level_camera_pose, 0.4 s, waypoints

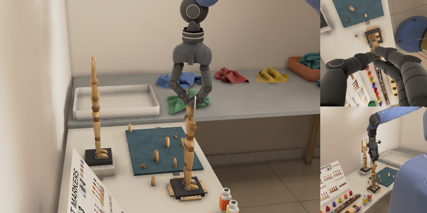R 96 392 995, 1 100 3, 99 0 -16, 0, tips 0 -9 173, 15 10 176, -15 12 175. Camera 709, 1 39 92, 100 -2 0
R524598499501600503599500484000t500500500i500500500m500500500

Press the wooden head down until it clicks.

R524597499500600500599500484009t500493504i500505502m500504502
